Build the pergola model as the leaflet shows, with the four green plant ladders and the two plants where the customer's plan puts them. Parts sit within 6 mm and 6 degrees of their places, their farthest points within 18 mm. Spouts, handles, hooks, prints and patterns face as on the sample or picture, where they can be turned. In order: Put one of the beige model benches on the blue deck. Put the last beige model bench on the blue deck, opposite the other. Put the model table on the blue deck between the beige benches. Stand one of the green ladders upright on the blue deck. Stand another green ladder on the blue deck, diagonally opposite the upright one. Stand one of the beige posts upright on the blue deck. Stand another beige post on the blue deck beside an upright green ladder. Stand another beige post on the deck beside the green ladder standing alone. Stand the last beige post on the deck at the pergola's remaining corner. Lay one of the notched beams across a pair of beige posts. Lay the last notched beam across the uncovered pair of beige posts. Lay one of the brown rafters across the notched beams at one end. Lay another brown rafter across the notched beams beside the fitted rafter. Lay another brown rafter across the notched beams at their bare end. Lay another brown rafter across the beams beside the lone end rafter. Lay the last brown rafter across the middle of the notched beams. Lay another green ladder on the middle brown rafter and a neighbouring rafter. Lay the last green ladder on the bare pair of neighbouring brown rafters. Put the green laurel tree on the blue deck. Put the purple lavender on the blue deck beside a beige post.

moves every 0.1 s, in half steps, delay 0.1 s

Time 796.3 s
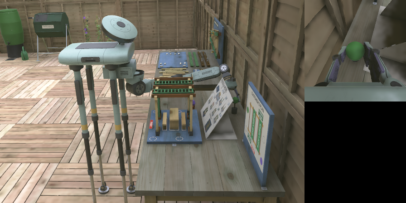C523 R636716747518571432403500474046e539697805

R498476499
R499460506
R497452514500498500500
R490452538500494500500
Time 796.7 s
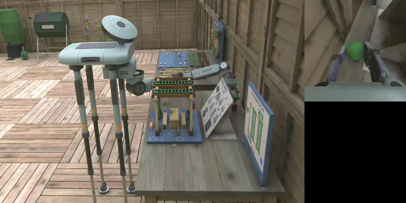C523 R635710748518571432403500474046e539694805

R481458565500488500500
R477464581500484500500
R474466586500484500500e463500548
R474468586500484500500e462498545
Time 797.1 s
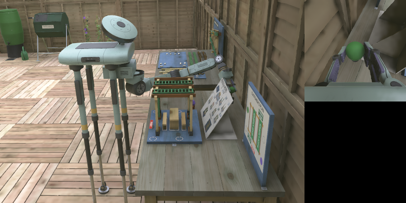C523 R631701762525571434406500465046e534691813

R476474586499484502500
R477486577499490502500
R481498561500494500500
R490514538
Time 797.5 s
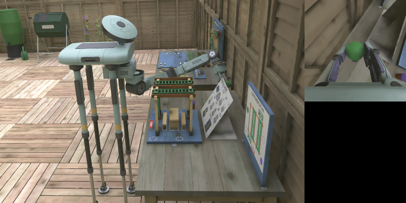C523 R626696780531571437410500456046e526690822

R497520514
hold
R500504500
hold
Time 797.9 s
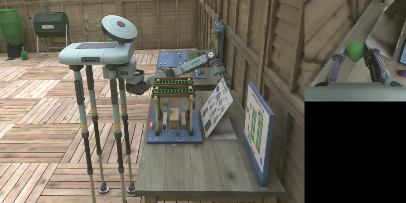C523 R625699783532571437411500455046e523692824

hold
B498501500
B492504500
B483510500
B474515500
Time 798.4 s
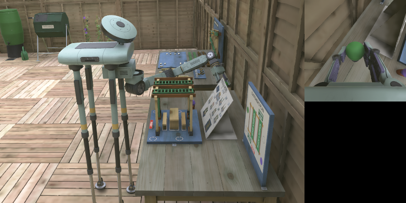C523 R623700784531571437411500455046e522692825

B466520500
B460524499
B454527499
B449529499
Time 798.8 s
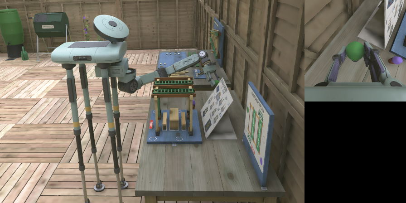C523 R608699794531571437411500455046e508692834

B445532500
B444533500
B443534499
B443533499
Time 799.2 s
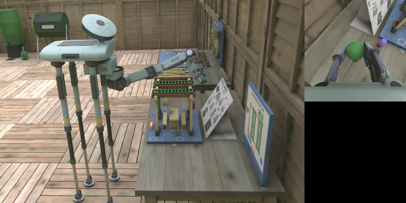C523 R584699810531571437411500455046e485692849

B445532500
B448530500
B452528499
B459524499
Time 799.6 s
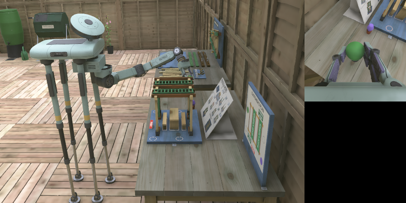C523 R561699825531571437411500455046e462692865

B465520500
B473515500
B481511500
B490506500
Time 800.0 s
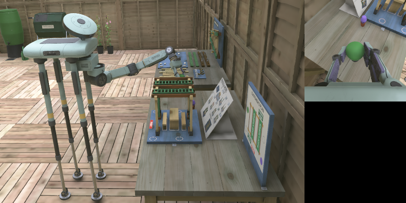C523 R547699834531571437410500456046e447692875

hold
hold
hold
hold
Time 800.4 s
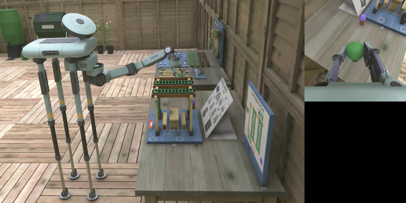C523 R546699835531571437410500456046e444692876

hold
R500492493
R499484481500502500500
R494484455500508500500
R491488428500512500500
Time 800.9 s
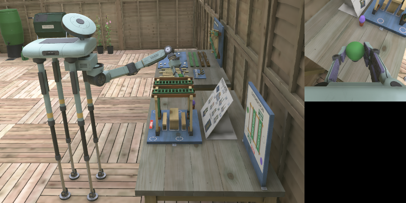C523 R546698833531571437410500456046e445691876

R491492407500516500500
R489496402500518500500
R489498399500518500500
R489498399500518500500
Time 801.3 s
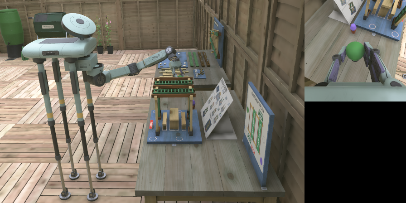C523 R544696814523571434406500467046e450691871

R489498399500518500500
R489500399500518500500
R489500399498518499500
R489500399498518499500
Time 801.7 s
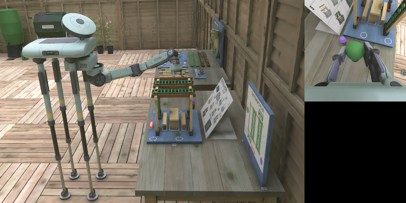C523 R541696792514571431402500480046e456691863

R489502399500518500500
R488504401500518500500
R489512399500518500500
R492522405500518500500
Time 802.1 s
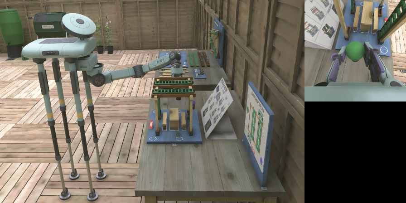C523 R538696769504571430400500494046e463690851

R493536427498514499500
R495546453498508499500
R499542478
R500528493
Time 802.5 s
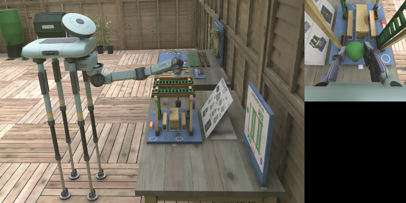C523 R537704753497571430400500505046e468692842

R499516502500500500500
R499506502
hold
R500500500
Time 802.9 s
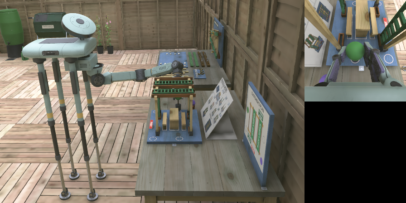C523 R536708752496571430400500505046e468695842

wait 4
R502498501
hold
hold
hold
R500502500
R500502500497500501500
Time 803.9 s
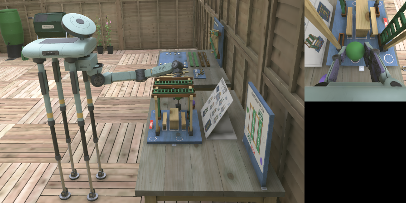C523 R537708752496571430400500505046e468695842

R500502500
R500502500497500501500
R498504499
R500506500
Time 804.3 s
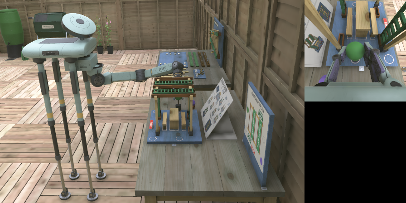C523 R537708752496570428400500505046e467696842

R500508500
R500510500
R500510500
R500508500
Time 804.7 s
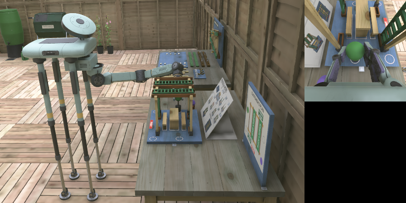C523 R537710752496570428400500505046e467697842

R500504500
R500502500498500499519
hold
hold
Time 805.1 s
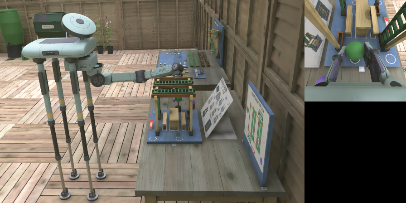C523 R537711752496569428400500505047e467698842

hold
hold
hold
hold
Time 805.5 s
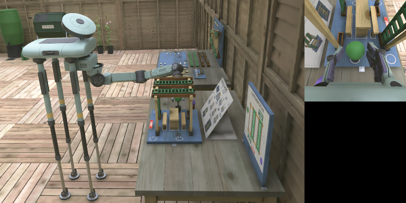C523 R537711752496569428400500505065e467698842

hold
hold
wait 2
R500494507
R502484517
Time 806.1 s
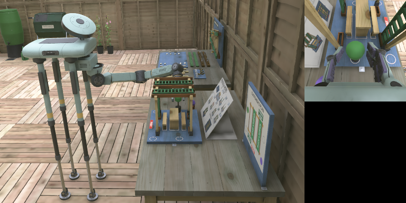C523 R537711752496569428400500505065e467698842

R503468532
R504458541502498501500
R515460538502492501500
R527470525500486500500
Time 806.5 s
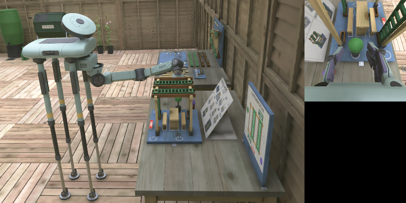C523 R538704759497569428400500504065e466694845

R536480518500478500500
R537492516500470500500
R537496516500466500500
R538498517501466498500
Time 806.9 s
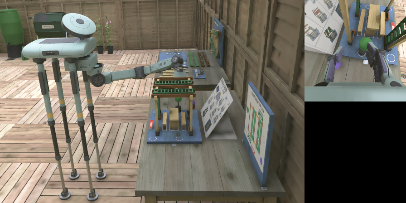C523 R545701763511570429401500485065e466691847

R538500515503466499500
R537502516502466501500
R538502517500466500500
R538504517500466500500
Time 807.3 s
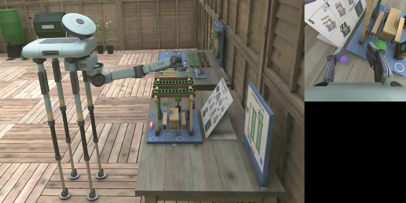C523 R554701767528570435408500460065e464689850

R537508516500466500500e499498506
R533514514501468498500e499502506
R530528512501474498500
R524536511500480500500
